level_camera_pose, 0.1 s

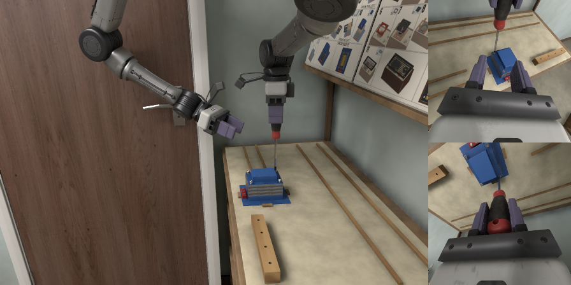R 158 257 880, 0 100 0, 18 0 98, 33. L 46 304 931, 82 36 -44, -47 0 -88, 45. Base. Camera 489, -2 34 94, 100 5 0
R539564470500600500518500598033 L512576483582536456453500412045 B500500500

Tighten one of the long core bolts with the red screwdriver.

R540565470500600500566500575000
